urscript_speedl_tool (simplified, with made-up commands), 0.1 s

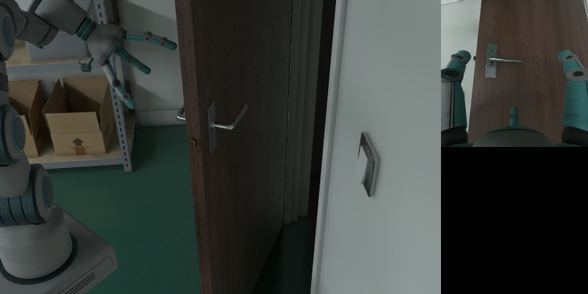R -221 701 1319, 76 64 -8, 41 -39 83, 184, tips 0 -106 179, 92 53 179, -92 53 179. Camera 1809, -2 59 81, 100 4 0

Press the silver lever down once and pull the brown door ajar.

halt
